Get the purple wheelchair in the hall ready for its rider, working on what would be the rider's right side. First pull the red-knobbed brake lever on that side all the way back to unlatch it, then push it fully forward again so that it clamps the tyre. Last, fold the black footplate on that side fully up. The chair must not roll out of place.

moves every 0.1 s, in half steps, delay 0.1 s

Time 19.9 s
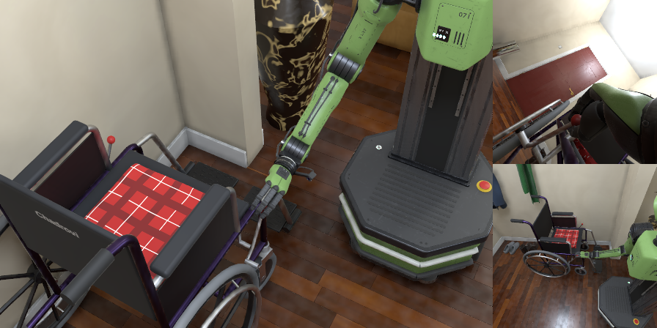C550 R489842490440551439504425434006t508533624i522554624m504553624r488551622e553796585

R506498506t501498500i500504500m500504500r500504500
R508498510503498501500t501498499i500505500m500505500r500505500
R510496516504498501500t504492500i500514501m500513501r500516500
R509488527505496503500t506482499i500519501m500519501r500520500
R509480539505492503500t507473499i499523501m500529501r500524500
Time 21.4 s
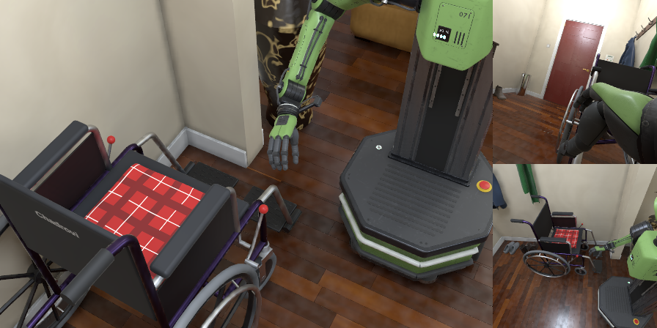C550 R510839532512574434453446431074t515502624i521591625m504591625r487592621e544771625

R500546574508538417500
R491548575507544422500
R483554575506550424500
R476558573505556429500
R470564573505562433500
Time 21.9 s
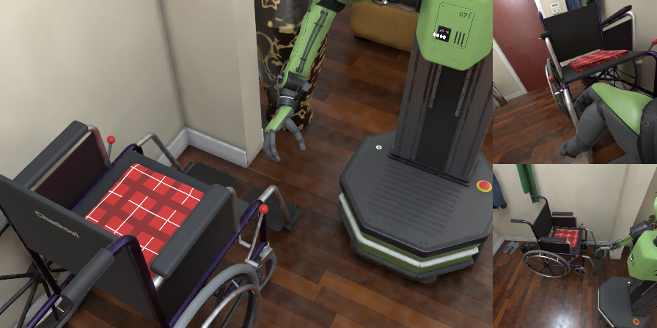C550 R509851552535560428410499456074t515502624i521591625m504591625r487592621e546767629

R468568574504566437500
R468572574504570442500
R470576573501572447500
R474580574500576451500
R480582572501576453500
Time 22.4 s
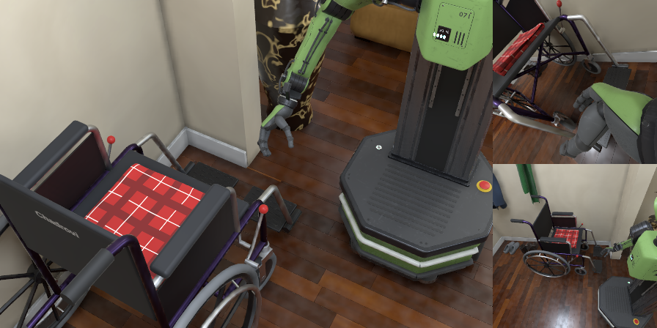C550 R501868570514547413414549512074t515502624i521591625m504591625r487592621e551773627

R489582567501574460500
R496576556501568466500
R500564544501558472500
R505548532500544481500
R504528518501526489500
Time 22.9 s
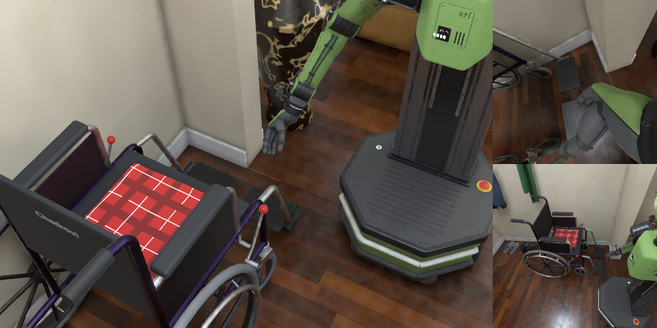C550 R498886585477547415453571553074t515502624i521591625m504591625r487592621e555782618

hold
hold
hold
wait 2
R499498503
hold
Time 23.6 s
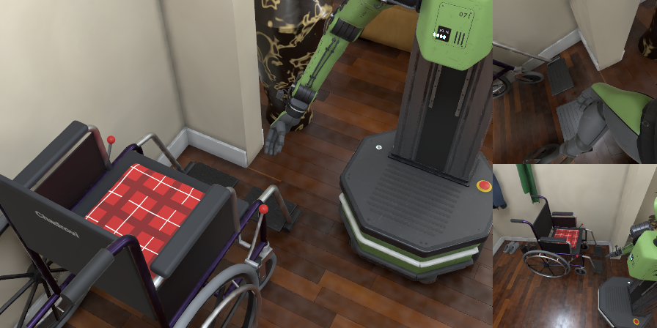C550 R498889587472548417459572556074t515502624i521591625m504591625r487592621e556784615

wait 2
R500502500
R500510500e500510500
R500522500e501522502
R500534500e501534502
R500544500e499544496
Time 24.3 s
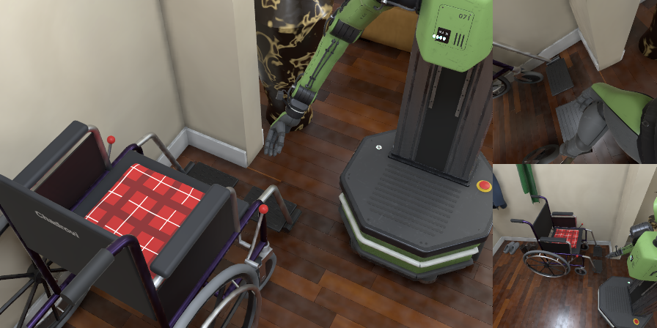C550 R498891587472549417459572556074t515502624i521591625m504591625r487592621e556786615

R499552498e500552487
R499556498e499554485
R499550498e498550494
R500548500e499548498
R501546502e500546500
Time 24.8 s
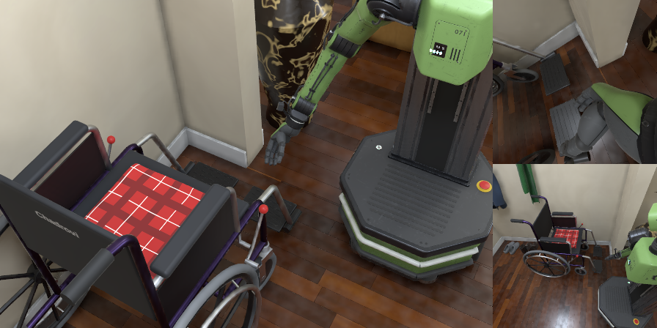C550 R498904587472548417459572556074t515502624i521591625m504591625r487592621e556798613

R500546500e500546500
R500546500e501546502
R500548500e499548498
R500548500e499548498
R500546500e500546500
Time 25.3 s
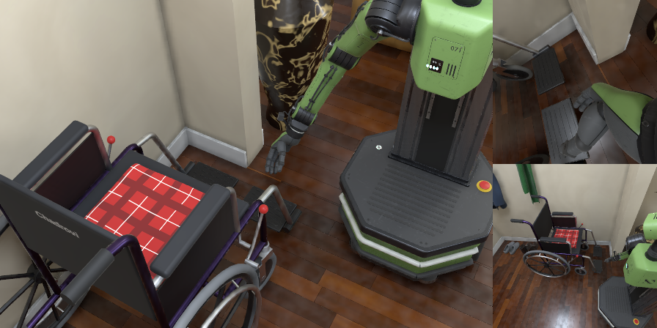C550 R498914587472548417459572556074t515502624i521591625m504591625r487592621e556810613

R500546500e499546498
R499544503e500544500
R500546500e499546498
R500546500e500546500
R500546500e501546502
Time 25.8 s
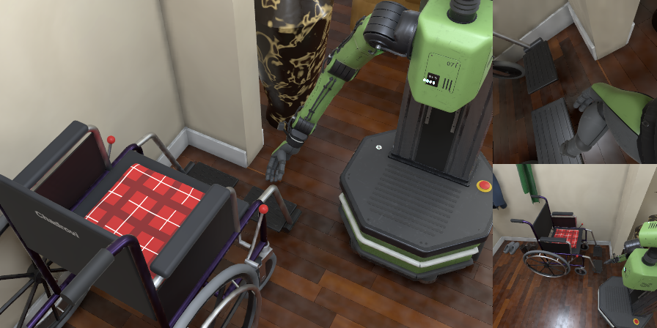C550 R498927587472548417459572556074t515502624i521591625m504591625r487592621e556822613

R500542500e501542508
R500534500e501536516
R500522500e500524513
R498510501e499512504
hold
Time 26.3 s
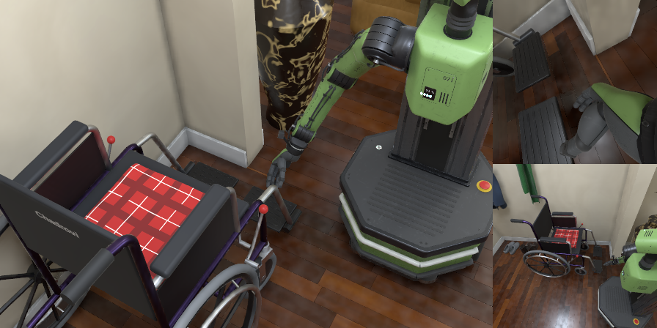C550 R498937587472549417459572556074t515502624i521591625m504591625r487592621e556832616

hold
hold
hold
R489508487500504500500
R478516474500508500500
R471518459500510500500
